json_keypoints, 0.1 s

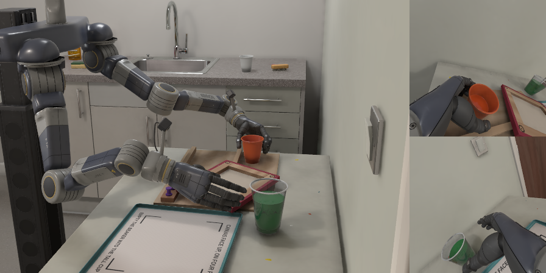R 638 -400 157, 69 60 -41, 65 -76 0, 96, tips 15 -9 124, 21 103 125, 3 102 125, -12 102 122, -28 102 103. L 640 144 65, 2 -87 -49, -100 -2 -1, 73, tips 15 -3 124, 21 -91 125, 4 -91 125, -12 -91 122, -27 -94 107. Base. Camera 806 -1499 646, -19 93 -31, 98 19 -2
{"right": {"points": [555.1, -471.8, 205.8, 600.1, -356.5, 156.4, 676.0, -444.1, 157.0], "thumb": [15.1, -8.5, 124.2], "index": [21.2, 102.6, 125.3], "middle": [3.5, 102.1, 125.5], "ring": [-12.4, 102.4, 121.7], "little": [-27.8, 102.2, 103.5]}, "left": {"points": [637.5, 248.2, 124.0, 593.2, 143.2, 64.4, 685.8, 144.7, 64.9], "thumb": [15.1, -3.2, 124.4], "index": [20.9, -91.0, 125.3], "middle": [4.1, -90.6, 125.3], "ring": [-12.4, -90.8, 121.5], "little": [-27.5, -94.2, 107.3]}, "base": [0.0, 0.0, 0.000]}

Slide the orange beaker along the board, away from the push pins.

{"right": {"points": [555.1, -471.8, 205.8, 600.1, -356.5, 156.4, 676.0, -444.2, 157.0], "thumb": [14.9, -8.3, 124.4], "index": [21.2, 102.5, 125.3], "middle": [3.5, 102.3, 125.5], "ring": [-12.3, 102.6, 121.7], "little": [-27.7, 102.5, 103.6]}, "left": {"points": [637.5, 248.2, 124.0, 597.5, 143.3, 64.4, 681.5, 144.6, 64.9], "thumb": [15.1, -8.2, 124.4], "index": [20.9, -86.0, 125.3], "middle": [4.1, -85.6, 125.2], "ring": [-12.4, -85.8, 121.5], "little": [-27.5, -88.2, 109.3]}, "base": [-0.2, -0.1, 0.000]}
